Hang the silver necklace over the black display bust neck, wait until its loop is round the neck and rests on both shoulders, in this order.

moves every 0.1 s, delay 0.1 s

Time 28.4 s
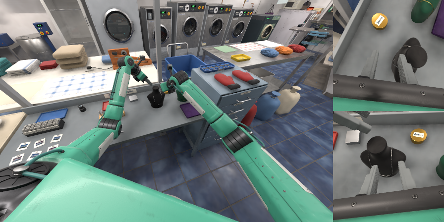C547 R492608402460568561584500555048e575604304 L467608425552579534555500416047e425618331

R518467472500500500507e519499497 L478463484500500500507
R515473476 L482469486
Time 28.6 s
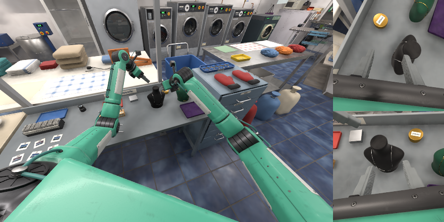C547 R496601397460568562584500554060e580604303 L461600422551579534555500416060e422616333

R511481482 L487477490
R507489489 L492486494
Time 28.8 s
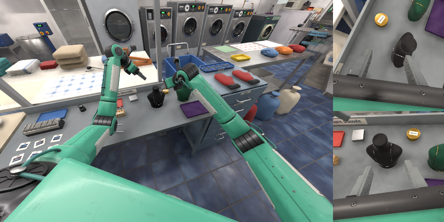C547 R499596392460568562584500554060e582603303 L458594419551579534555501416060e420614334

R503495496
hold
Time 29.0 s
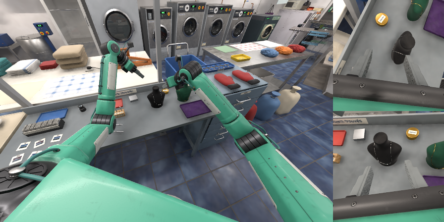C547 R500594391460568561584500554060e583603303 L456592418552579534554500416060e420613334

hold
hold
